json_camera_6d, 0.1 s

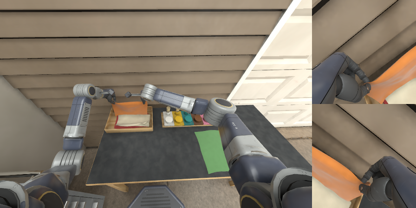R -84 -8 713, -10 64 77, -14 -77 62, 0, tips 14 47 123, 16 61 124, 7 45 63, -10 43 56, -22 42 51. L -284 -16 707, 9 64 77, -7 77 -63, 0, tips 15 -38 123, 17 -52 124, 7 -45 62, -10 -43 56, -22 -42 51. Base. Camera 671, 0 -70 -72
{"right": {"position": [-0.084, -0.008, 0.713], "rotation": [-0.984, 0.045, -0.170, -0.142, -0.771, 0.621], "gripper": 0.000, "thumb": [0.014, 0.047, 0.123], "index": [0.016, 0.061, 0.124], "middle": [0.007, 0.045, 0.063], "ring": [-0.010, 0.043, 0.056], "little": [-0.022, 0.042, 0.051]}, "left": {"position": [-0.284, -0.016, 0.707], "rotation": [0.994, -0.005, -0.111, -0.067, 0.771, -0.633], "gripper": 0.000, "thumb": [0.015, -0.038, 0.123], "index": [0.017, -0.052, 0.124], "middle": [0.007, -0.045, 0.062], "ring": [-0.010, -0.043, 0.056], "little": [-0.022, -0.042, 0.051]}, "base": [0.000, 0.000, 0.000]}

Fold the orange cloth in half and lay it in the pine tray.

{"right": {"position": [-0.083, 0.000, 0.718], "rotation": [-0.984, 0.044, -0.170, -0.142, -0.771, 0.621], "gripper": 0.000, "thumb": [0.017, 0.058, 0.119], "index": [0.017, 0.053, 0.122], "middle": [0.006, 0.044, 0.063], "ring": [-0.010, 0.043, 0.056], "little": [-0.021, 0.041, 0.051]}, "left": {"position": [-0.284, -0.007, 0.713], "rotation": [0.994, -0.004, -0.112, -0.068, 0.771, -0.634], "gripper": 0.000, "thumb": [0.016, -0.050, 0.119], "index": [0.019, -0.042, 0.119], "middle": [0.007, -0.045, 0.062], "ring": [-0.011, -0.043, 0.056], "little": [-0.021, -0.041, 0.051]}, "base": [0.000, 0.000, 0.000]}
